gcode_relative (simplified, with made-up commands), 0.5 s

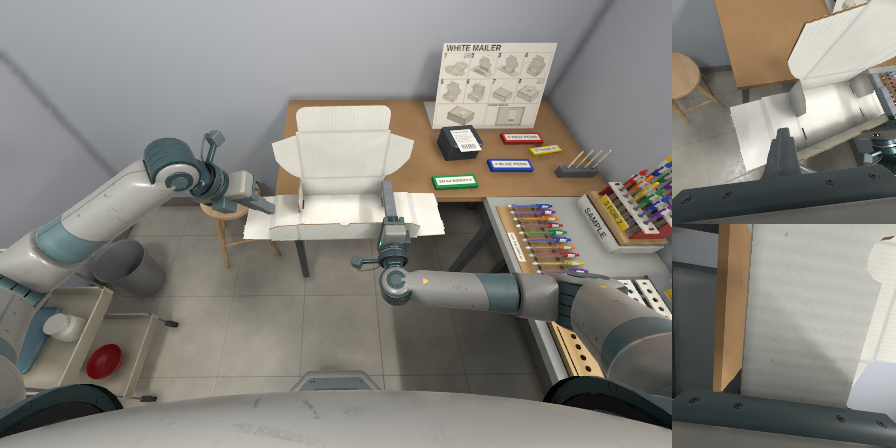R 616 -139 949, 100 -1 0, 0 0 100, 66. L 547 156 984, 31 -40 -86, -17 -92 36, 0. Base. Head -1 56. Camera 127 -2 1537, 56 -1 -83, -1 -100 0

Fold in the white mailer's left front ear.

T1 G91 G1 X-0.4 Y1.1 Z0.4 A0.0 B0.0 C0.0 S56.0
T2 G91 G1 X-73.1 Y-19.7 Z-13.4 A1.1 B6.6 C1.0 S0.0
